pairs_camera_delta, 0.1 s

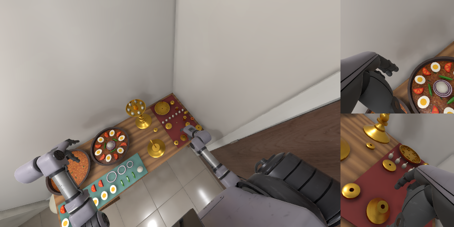R 124 169 910, -4 44 89, -61 -72 33, 53, tips 15 0 124, 25 93 126, 5 43 74, -11 40 66, -27 38 60. L -538 216 651, 6 46 89, 47 77 -43, 96, tips 15 12 123, 26 -105 124, 5 -106 125, -16 -106 122, -40 -102 103. Base. Camera 1784, 0 -43 -90

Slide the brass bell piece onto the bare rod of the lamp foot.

R: position x=-1 y=+2 z=+1 grip=-2 thumb thumb_x=+0 thumb_y=+3 thumb_z=+0 index index_x=+0 index_y=-1 index_z=+0 middle middle_x=+0 middle_y=+1 middle_z=+0 ring ring_x=+0 ring_y=+0 ring_z=+0 little little_x=+0 little_y=+0 little_z=+0 | L: position x=+0 y=+0 z=+0
